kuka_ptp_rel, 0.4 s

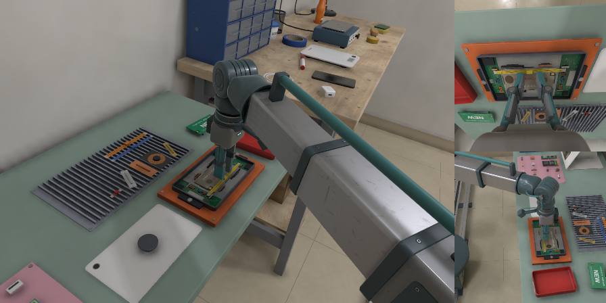R joints 32 95 133 133 0 -94 -32, 666 -381 44, 1 0 -100, -1 100 0, 22. Torso joints 527. Camera 403 129 509, 37 -72 -58, -85 -51 10

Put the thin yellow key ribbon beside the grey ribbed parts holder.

PTP_REL {A1 0.10, A2 -0.61, A3 -0.5, A4 -0.4, A5 0.04, A6 0.46, A7 -0.10}
